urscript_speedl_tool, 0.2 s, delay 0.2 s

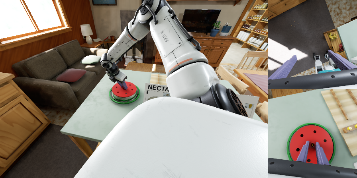R -71 460 574, 26 91 32, 78 0 -63, 26. L -431 118 -56, 0 100 0, 47 0 88, 128. Base. Head -62 40. Camera 527, 0 64 77, 100 0 0

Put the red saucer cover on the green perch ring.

speedl(in_tool([-0.001, 0.001, 0.002, 0.00, 0.00, 0.00]), a=5) # right
rq_move(255) # right
speedl(in_tool([0.000, 0.000, 0.000, 0.00, 0.00, 0.00]), a=5) # left
rq_move(0) # left
set_base([0.000, 0.000, 0.00])
set_head([0.00, 0.00])
